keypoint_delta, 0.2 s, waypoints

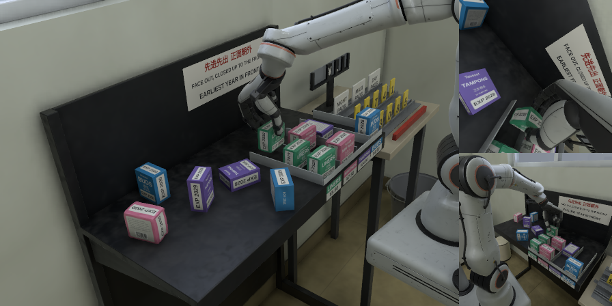R 71 552 1140, 33 93 16, -69 13 71, 36, tips 21 37 177, 34 95 178, 9 95 178, -14 58 92, -30 56 84. Base. Camera 651, -4 48 88, 100 8 0

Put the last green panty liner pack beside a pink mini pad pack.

R500531499496501504502499498t500502500i500499500m500498499l501500500
